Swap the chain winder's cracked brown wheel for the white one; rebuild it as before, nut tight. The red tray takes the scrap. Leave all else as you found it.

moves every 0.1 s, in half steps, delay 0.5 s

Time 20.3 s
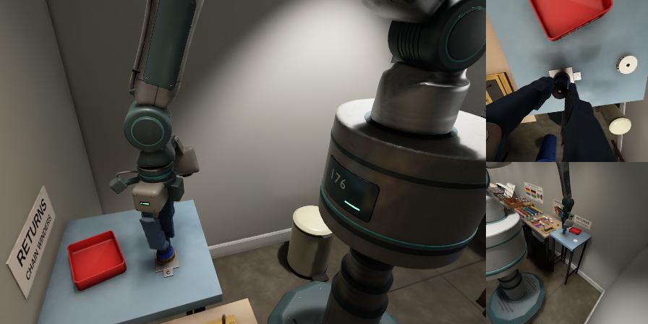C529 R462611363500600500507500600024e502459371

hold
hold
R502498500500514500500
R506498502500540500500
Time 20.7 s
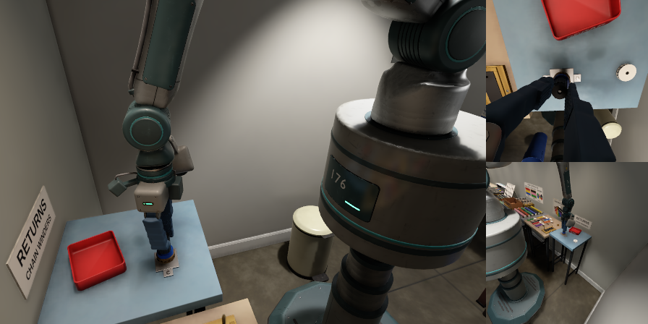C529 R462611363500600500501500600024e502459371

R510498502500570502500
R514496498500594502500
R514498492500608500500
R513498489500612500500
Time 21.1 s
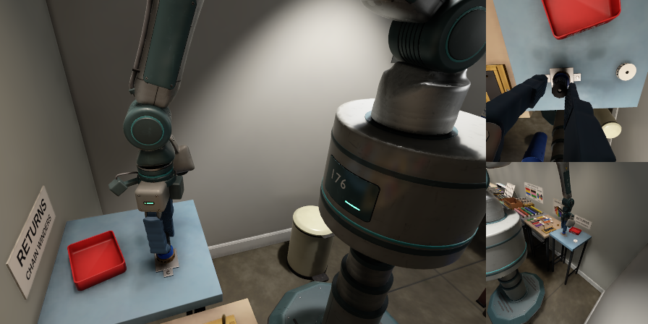C529 R462610363500600500501500600035e502459371

R511498489500612500500
R508498488500610500500
R505498487500610500500
R502498486502610501500
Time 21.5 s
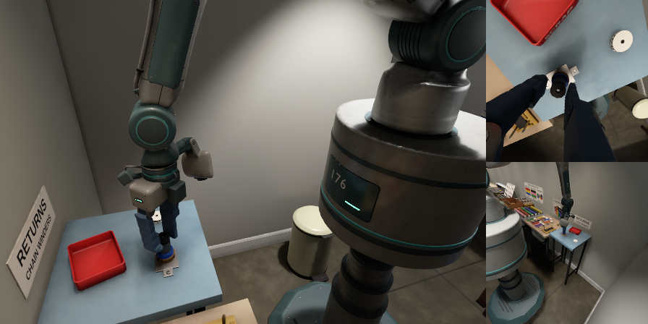C529 R464610363500600500562500579035e503458371

R501498486502610500500
R499498486500612500500
R495498489500612500500
R492498490500612500500
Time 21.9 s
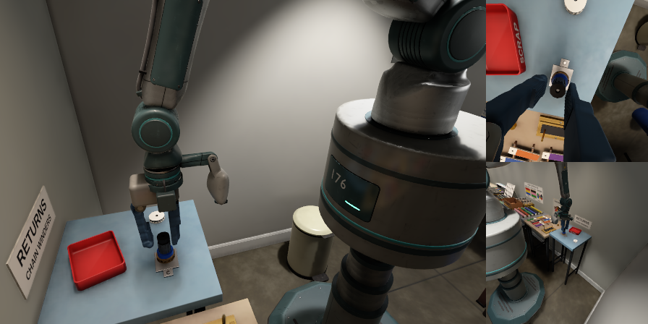C529 R465611360500600500599500510035e503458369

R491498492501612502500
R488496493500612503500
R487496496499614502500
R487496501499614502500
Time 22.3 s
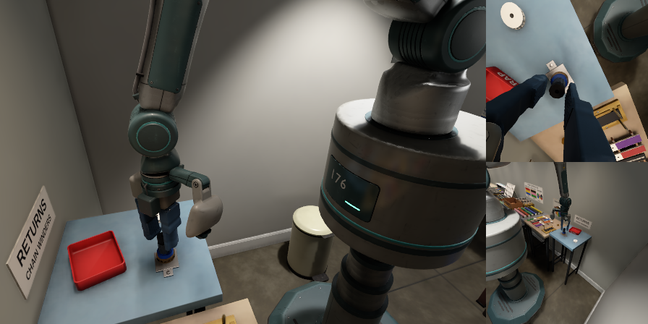C529 R465611358500600500576500435035e504459367

R488498503500616502500
R487498506500616502500
R488498509500616500500
R493498512500616500500
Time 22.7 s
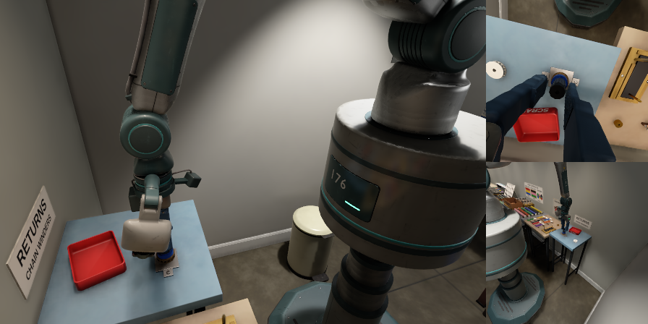C529 R462611356500600500515500401035e503460366

R496498513501616501500
R499496513502616501500
R499496515502616501500
R502498514502616500500
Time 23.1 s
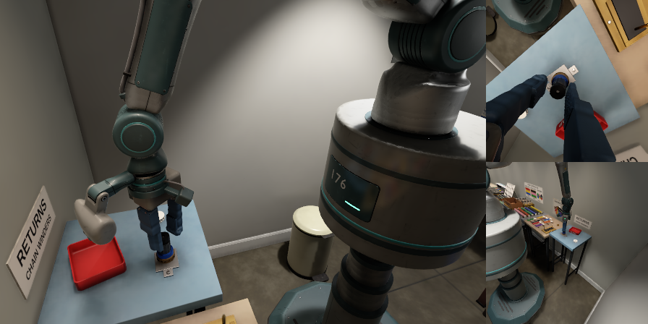C529 R459611357500600500436500423035e503460367

R507498514500616500500
R510498514501616502500
R512496510501606502500
R511498504503586500500
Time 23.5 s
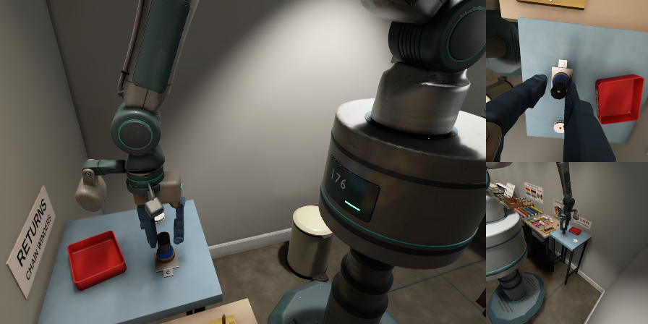C529 R458611360500600500400500497035e502461369

R508498499500558500477
R505498499500528500500
hold
hold
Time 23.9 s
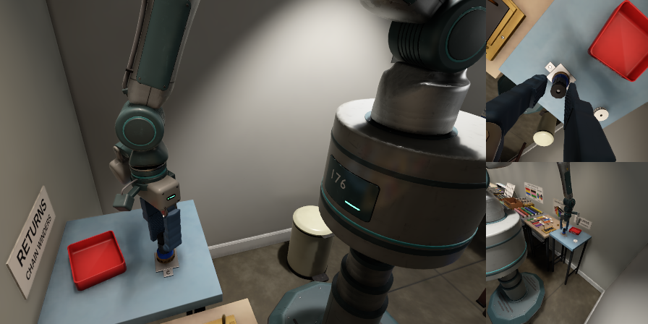C529 R460611363500600500437500578035e502460371

hold
hold
R503496499500484500500
R499496497498458499500
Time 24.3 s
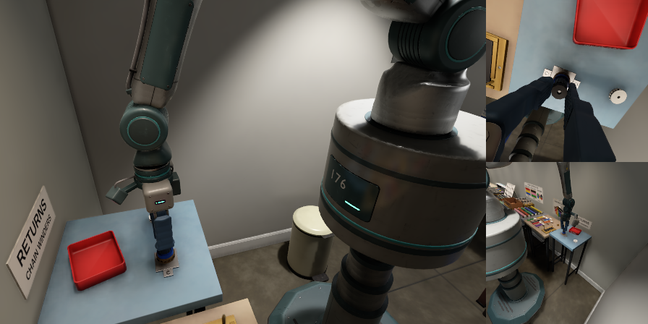C529 R460611363500600500461500592024e502460371

R498496495498428499500
R495496492498402499500
R496496489498388499500
R498496488499384498500
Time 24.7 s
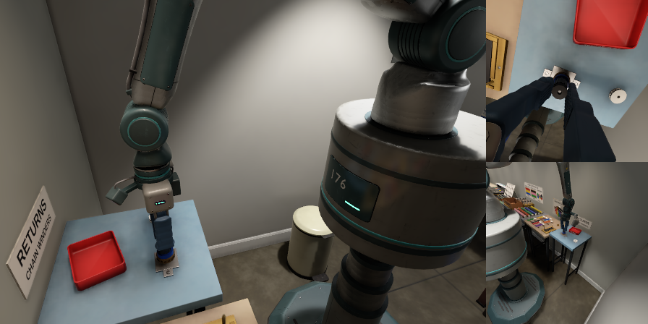C529 R460611363499600500457499590024e502460371

R500496487499384498500
R503496487499384498500
R505496488498384498500
R508496487498384498500
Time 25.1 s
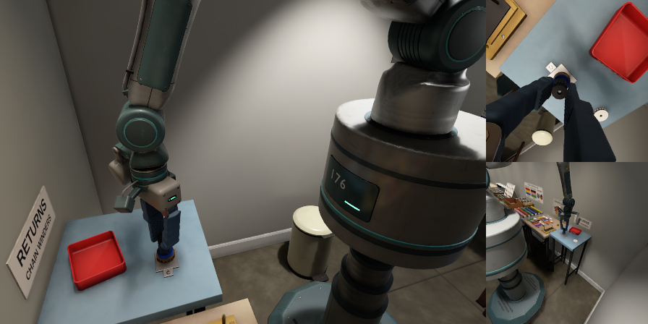C529 R459611361500600501411499546024e502460370

R511496489499384497500
R513496492499384497500
R514496494500386497500
R516496495501386497500
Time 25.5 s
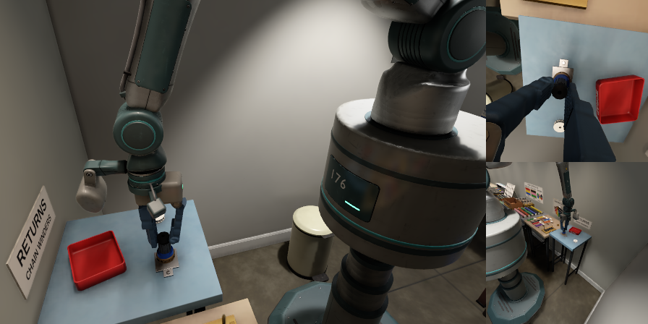C529 R459611359499600500407499464024e502460368

R516496498501386497500
R516496499502386498500
R516496503500386498500
R515496506501386498500
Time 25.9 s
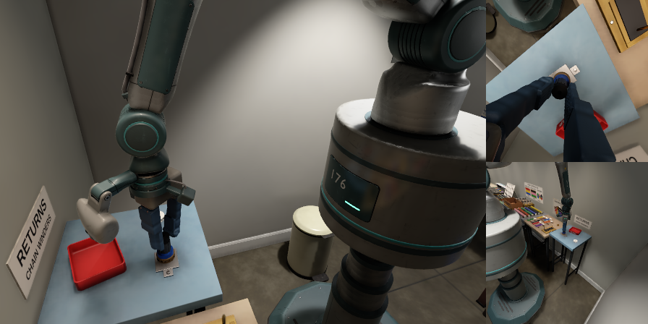C529 R460611357499600500455499411024e503460367

R513496506501388498500
R511496509501388498500
R509496511502388499500
R506496511502388499500
